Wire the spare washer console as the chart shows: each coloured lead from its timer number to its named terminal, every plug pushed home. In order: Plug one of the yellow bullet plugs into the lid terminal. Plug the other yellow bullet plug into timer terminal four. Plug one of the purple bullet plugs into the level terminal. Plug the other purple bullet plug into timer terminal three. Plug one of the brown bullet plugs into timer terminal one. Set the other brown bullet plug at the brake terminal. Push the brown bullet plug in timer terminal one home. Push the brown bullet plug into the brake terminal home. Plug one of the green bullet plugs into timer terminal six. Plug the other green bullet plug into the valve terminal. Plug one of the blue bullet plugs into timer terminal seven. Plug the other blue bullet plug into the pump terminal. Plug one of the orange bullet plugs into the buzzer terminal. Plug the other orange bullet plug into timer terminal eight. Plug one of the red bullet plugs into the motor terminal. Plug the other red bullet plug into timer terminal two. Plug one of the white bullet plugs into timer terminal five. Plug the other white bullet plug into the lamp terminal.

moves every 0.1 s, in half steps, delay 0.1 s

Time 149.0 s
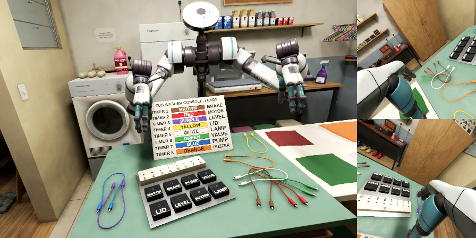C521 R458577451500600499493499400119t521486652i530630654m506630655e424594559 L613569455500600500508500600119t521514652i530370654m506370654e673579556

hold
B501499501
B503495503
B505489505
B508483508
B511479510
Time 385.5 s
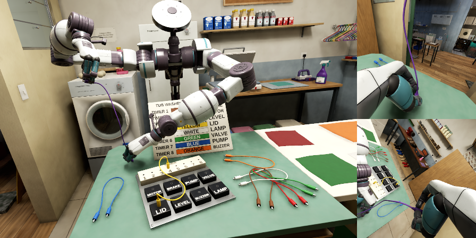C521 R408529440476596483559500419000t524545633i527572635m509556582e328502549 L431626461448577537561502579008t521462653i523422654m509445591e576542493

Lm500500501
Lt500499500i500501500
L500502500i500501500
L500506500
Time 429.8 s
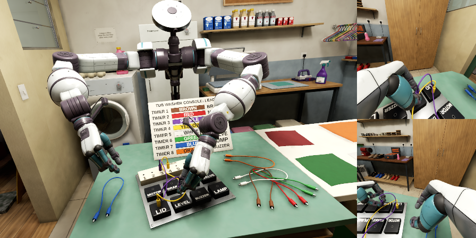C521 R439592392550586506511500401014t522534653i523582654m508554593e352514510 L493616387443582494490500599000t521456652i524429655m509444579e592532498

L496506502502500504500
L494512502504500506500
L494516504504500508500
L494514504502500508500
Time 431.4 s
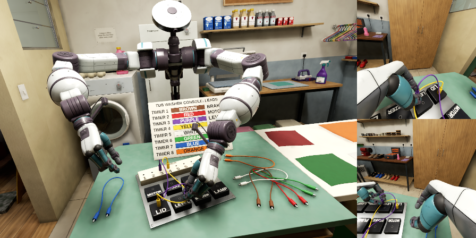C521 R439592392550586506511500401014t522534653i523582654m508554593e352514510 L498620384438578496490497599000t521456652i524429655m509444579e592533498

L473494517
L475494515
L485496509
Le496492498
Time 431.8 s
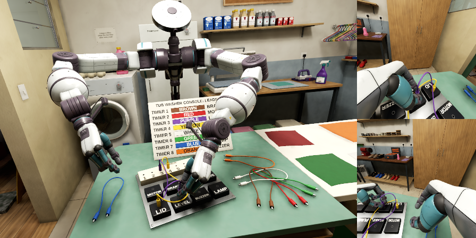C521 R439592392550586506511500401014t522534653i523582654m508554593e352514510 L493619387438579496490497599000t522456653i524429655m509444579e592534498

hold
L500500500
hold
hold
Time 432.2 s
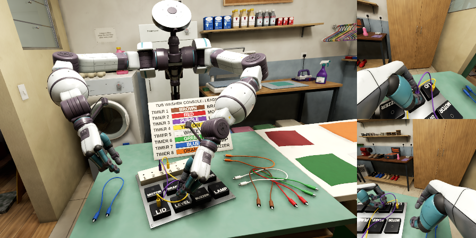C521 R439593392550586506511500401014t522534653i523582654m508554593e352514510 L492619387438578496490497599000t522456653i524429655m509444579e591533498

L500500498
L502504498502500498500
L500508498
L500508498
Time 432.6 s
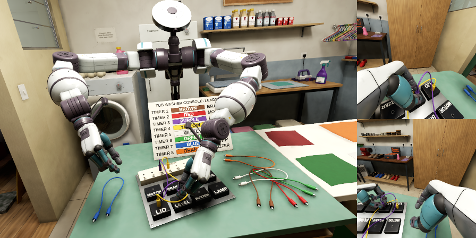C521 R439593392550586506511500401014t522534653i523582654m508554593e352514510 L493620387439579496490497599000t522456653i524429655m509444579e591533497

L500514500
L500514500
L500512500
hold
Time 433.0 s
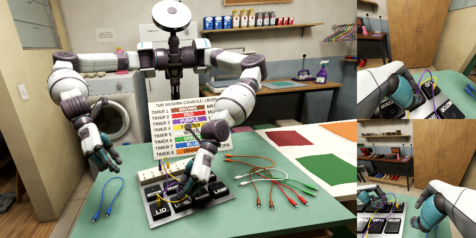C521 R439592392550586506511500401014t522534653i523582654m508554593e352514510 L493621387439579496490497599000t523456653i524429654m509444579e590534497

hold
Lt501478492i504522491
Lt502475491i505525490
Lt502475490i505525489
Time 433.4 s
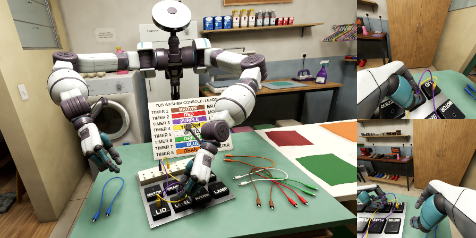C521 R439593392550586506511500401014t522534653i523582654m508554593e352514510 L493622387439579496490497599000t523456653i524429654m509444579e590534497

hold
hold
L500508500
L500510500
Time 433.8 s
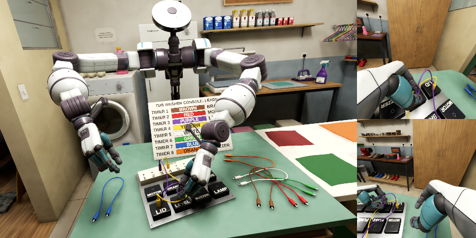C521 R439592392550586506511500401014t522534653i523582654m508554593e352514510 L493622387439579496490497599000t523456652i524429654m509444579e590534497

L500514500
L500518500
L500520500
L500522500
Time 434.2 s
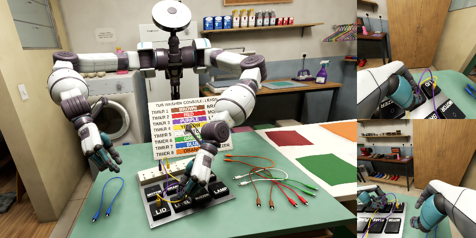C521 R439592393550586506511500401014t522534653i523582654m508554593e352514510 L493622387438579496490497599000t524456652i525429654m509444579e590535497

L500524500
L500528500
hold
hold
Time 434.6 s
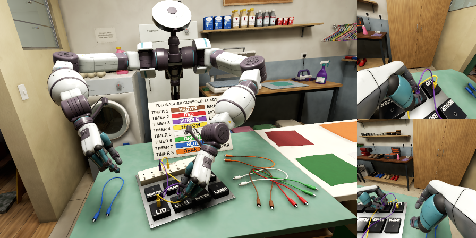C521 R439592393550586506511500401014t522534653i523582654m508554593e352514510 L493623387438579496490497599000t524456652i525430654m509444579e590536497

hold
L500510500t501475491
L500502500500500500500t500484494i502515494m500500502
L500502500t499501499i500497499m500501504
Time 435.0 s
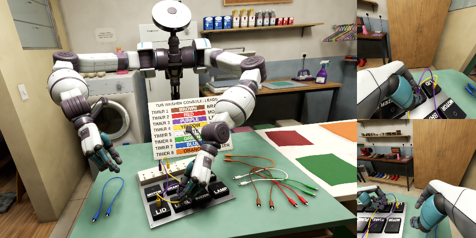C521 R439593393550586506511500401014t522534653i523582654m508554593e352514510 L493623387438579496490497599000t523456652i525430654m509444579e590536497

L500502500t499513501i498485501m500501512
L500496500t499515501i498483501m500501510
L502490500t499514501i498485501
L504476500t499505500i499495500m500500503e504478500
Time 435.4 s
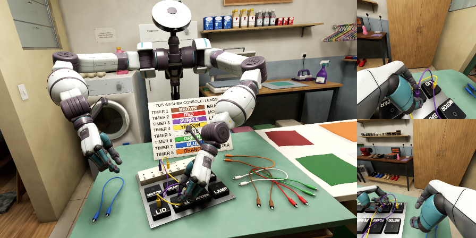C521 R439592392550586506511500401014t522534653i523582654m508554593e352514510 L493622387438579496490497599021t522471653i523414655m509446591e591536498

L506462500m500500502e508468500
L508434500t500499500e518454503
L512412503e524442507
L518388503e531430512
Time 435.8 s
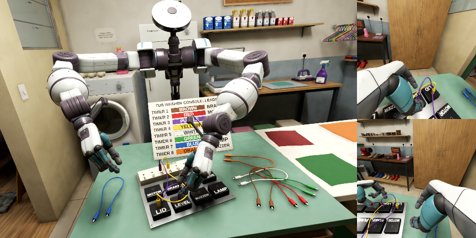C521 R439593392550586506511500401014t522534653i523582654m508554593e352514510 L494612387438578496490497599022t521471653i522412655m509446592e593530498

L528378504e535426518
L540394506e539440522
L552406503e543452526
L550446505e537476522
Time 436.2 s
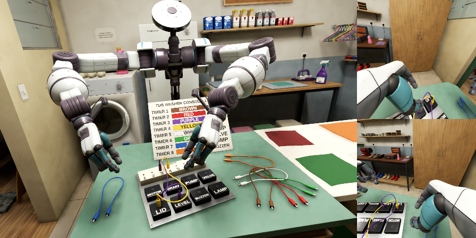C521 R439592392550586506511500401014t522534653i523582654m508554593e352514510 L501587388438579495489498599022t521471653i522413655m509446592e601515502

L538478502e527492517
L520496499
L506498498
hold
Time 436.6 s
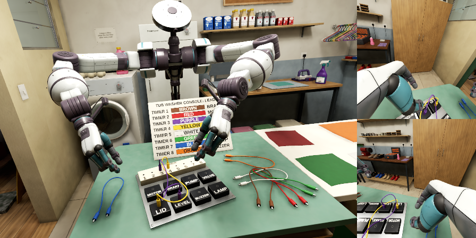C521 R439592392550586506511500401014t522534653i523582654m508554593e352514510 L508582388438578496490497599022t521471653i522413655m509446592e607512505

hold
hold
Lt500504501i499494501
Lt500517502i499481502
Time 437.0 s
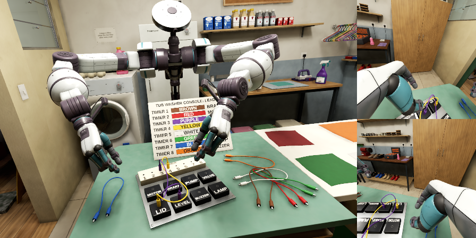C521 R439592392550586506511500401014t522534653i523582654m508554593e352514510 L508582388438579496490497599022t521471653i522412655m509446592e607512505

Lt500530501i499467500
Lt500534499i500467497
Lt501525497i501478496
Lt500514497
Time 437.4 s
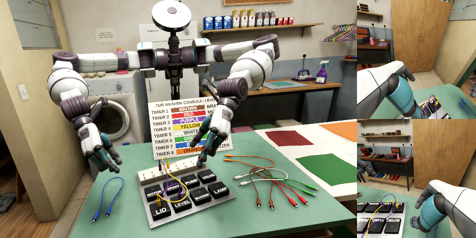C521 R439592392550586506511500401014t522534653i523582654m508554593e352514510 L508582388438579496490497599074t521505654i521376654m509446592e607512505

Li500497499
hold
Lt500495501i500502500
L506500500500496498500t500491501i499505501
L512500501500490494500t500489501i500507502
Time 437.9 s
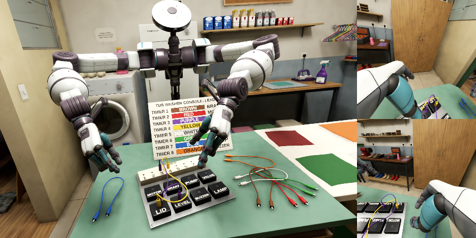C521 R439592392550586506511500401014t522534653i523582654m508554593e352514510 L508582388438579496490497599083t521512652i522372653m509446592e607512505

L522498501500486492500t500489500i500509501
L528498502503480488500t500490500i500511501
L536498500503474486500t500489500i500511500e500470504
L540498500503472484500t500490500i500510500e496466502
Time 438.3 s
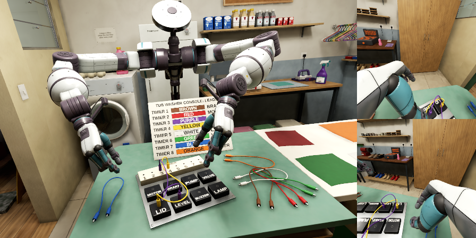C521 R439593392550586506511500401014t522534653i523582654m508554593e352514510 L513582388444582490479497598063t521498653i522383655m509446592e607508506

L548498501507468482500t500490495i500510499
L550498499509464480500t501489487i500510493
L550498499509462478500t502491484i501510487
L550504499511464479500t502494487i503509484e471472488
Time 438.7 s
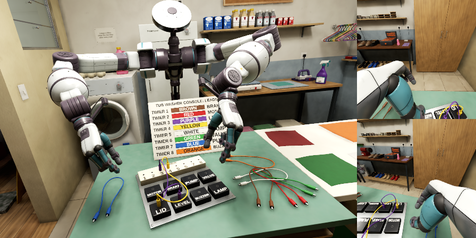C521 R439592392550586506511500401014t522534653i523582654m508554593e352514510 L524582387457589482457497590041t522483648i522398653m509446592e606501507

L548506499511464481500t502494491i503508487e465476484
L550506497513464481500t501494496i501504496e461480482
L550514497515464483500t500492497i499501503m500500499e459488480
L550518497517464483500t500502499i500500499m500500501e455496478
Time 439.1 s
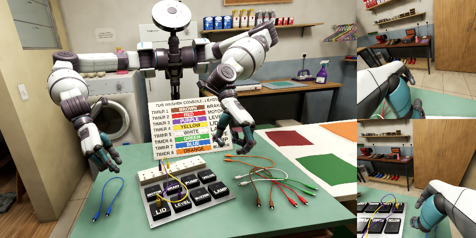C521 R439593392550586506511500401014t522534653i523582654m508554593e352514510 L537584387477595481431498573026t525473634i524409637m509446592e598496503

L550526497517464485500t500501500i501502497e451504473
L550532495517464485500t500499501
L548546497519464487500t500497500i501503499
L546552494519466489500t500496499i500506499m500500498
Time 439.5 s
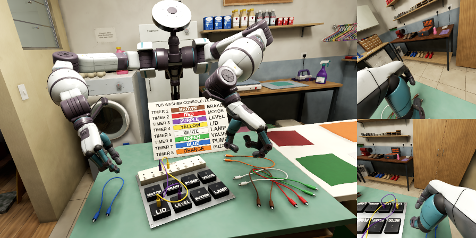C521 R439593392550586506511500401014t522534653i523582654m508554593e352514510 L548589386490599486416499554025t524473633i525410635m509446593e592498499

L540560496517472491500t501491497i502511497m500501496
L534570498512478493500t500501500i500501500m499500500e455548476
L524574497508484494500t499502501i499497501m500500502
L514574499506488496500
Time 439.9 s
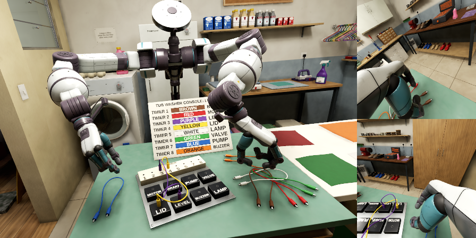C521 R439593392550586506511500401014t522534653i523582654m508554593e352514510 L557601386497600497406499535014t525467632i526418633m509446591e583507494

L508576500504492496500
L506570500t500501500i500499500
L502562500e484534493
L502554500500500500500
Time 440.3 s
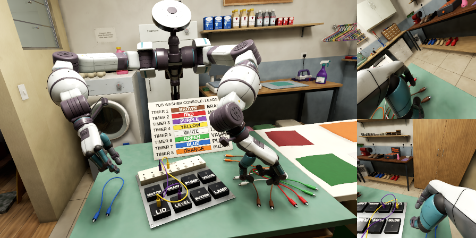C521 R439593392550586506511500401014t522534653i523582654m508554593e352514510 L560617385500600500404500529021t524470633i525413635m509446593e577519492

L500540500
L500528500e498528500
L500522500e502528502
L500518500e502524502
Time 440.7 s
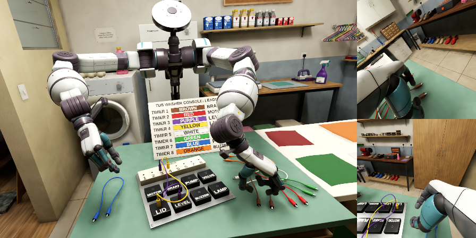C521 R439592392550586506511500401014t522534653i523582654m508554593e352514510 L560626386500600500404500529021t524471633i525413635m509446593e575525491

L500514500e500514500
L500508500e500506500
hold
hold
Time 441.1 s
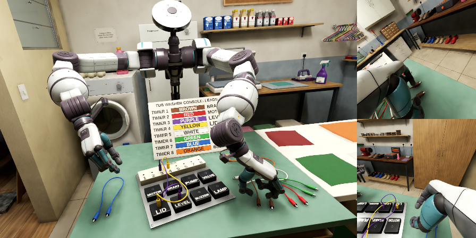C521 R439593392550586506511500401014t522534653i523582654m508554593e352514510 L560629386500600500404500529021t524471633i525413635m509446593e575529491

hold
hold
L497504488t500498500i500501500
L493508478t500495500i500505500
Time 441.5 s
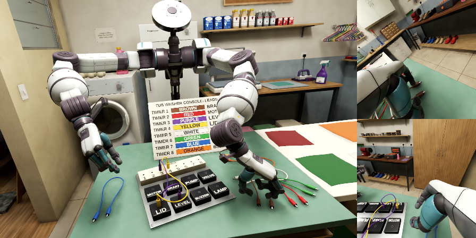C521 R439592392550586506511500401014t522534653i523582654m508554593e352514510 L560629385500600500404500529021t524471633i525413635m509446593e574529491

L489510473
L490506471i500505500
L490504469i500503500
L491508473t500499500
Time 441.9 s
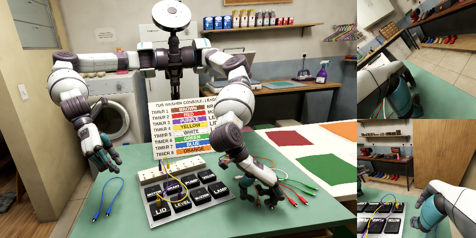C521 R439593392550586506511500401014t522534653i523582654m508554593e352514510 L558631379499600500404499529014t524466633i526418635m509446593e567533490

Li500500501
L498502496t501499499i501503499m500500499
Lt501500500i500501500m499500500
L500500500500498500500t500499500i500499500
